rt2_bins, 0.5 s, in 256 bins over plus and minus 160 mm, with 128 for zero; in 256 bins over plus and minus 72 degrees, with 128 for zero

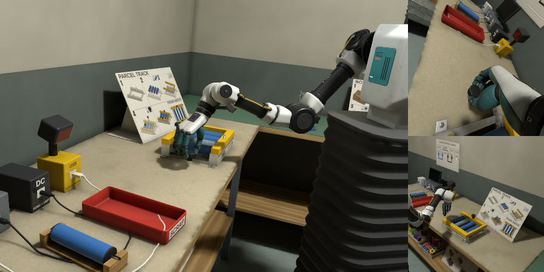R 598 -170 63, -1 0 -100, 86 51 0, 28, tips 15 26 124, 22 70 125, 3 69 125, -13 63 121, -28 65 109. Base. Camera 835 902 479, -24 -92 -30, -97 22 10

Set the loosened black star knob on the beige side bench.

0 128 128 108 128 128 122 215 127 114 132 128 138 130 127 134 130 128 129 128 128 129 128 128 128 128
